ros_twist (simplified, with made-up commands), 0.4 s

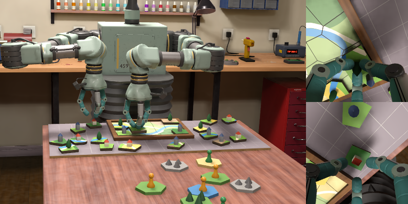R 322 -189 815, 0 1 -100, -98 -18 0, 35, tips 0 -26 146, 23 13 147, -22 12 147. L 463 -48 806, 0 0 -100, 100 -1 0, 11, tips 0 13 146, 12 -7 146, -12 -7 146. Base. Camera 2166 -373 1299, -95 21 -23, 21 98 3

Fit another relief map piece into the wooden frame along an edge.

right_twist: {linear: {x: -0.001, y: 0.001, z: -0.039}, angular: {x: -0.03, y: 0.00, z: 0.00}}
right_gripper: {position: 0.028}
right_thumb: {thumb_x: 0.000, thumb_y: 0.008, thumb_z: -0.002}
right_index: {index_x: -0.015, index_y: -0.007, index_z: -0.005}
right_middle: {middle_x: 0.013, middle_y: -0.008, middle_z: -0.005}
left_twist: {linear: {x: -0.006, y: 0.003, z: -0.003}, angular: {x: 0.03, y: -0.03, z: -0.02}}
left_gripper: {position: 0.000}
left_thumb: {thumb_x: 0.000, thumb_y: 0.000, thumb_z: 0.000}
left_index: {index_x: 0.000, index_y: 0.000, index_z: 0.000}
left_middle: {middle_x: 0.000, middle_y: 0.000, middle_z: 0.000}
cmd_vel: {linear: {x: 0.000, y: 0.000}, angular: {z: 0.000}}
